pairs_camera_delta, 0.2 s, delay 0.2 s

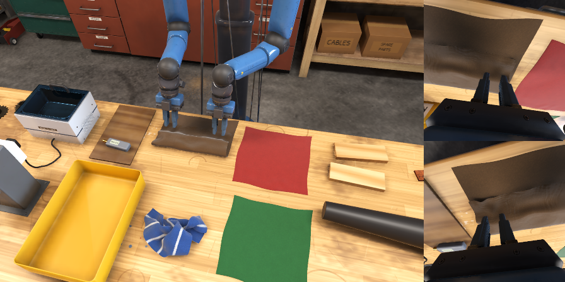R -161 -71 1180, -4 82 57, 97 17 -18, 23. L 28 -39 1144, -4 82 57, 97 17 -19, 24. Camera 1799, -4 -62 -78

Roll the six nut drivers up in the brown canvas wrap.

R: position x=+7 y=+21 z=-17 rotation rx=+12.6 ry=+1.9 rz=-2.3 grip=+17 | L: position x=-18 y=+15 z=-12 rotation rx=+12.5 ry=+2.0 rz=-2.2 grip=+16
